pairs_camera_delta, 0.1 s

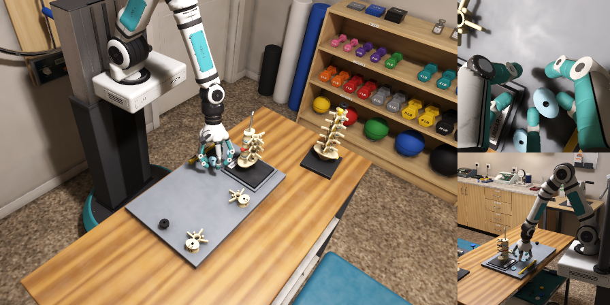R -50 34 1216, 2 92 38, -29 -36 89, 59, tips 0 -36 146, 34 -11 146, 24 31 147, -23 31 147, -35 -12 146. Base. Camera 921, 8 -73 -68

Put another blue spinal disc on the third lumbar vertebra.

position x=+2 y=-32 z=-30 rotation rx=+0.7 ry=+2.3 rz=+2.8 grip=-9 thumb thumb_x=+0 thumb_y=-1 thumb_z=+0 index index_x=+1 index_y=+0 index_z=+0 middle middle_x=-3 middle_y=-2 middle_z=+0 ring ring_x=+2 ring_y=-2 ring_z=+0 little little_x=+1 little_y=+0 little_z=+0 | base forward=+0 left=+0 turn_left=+0.0
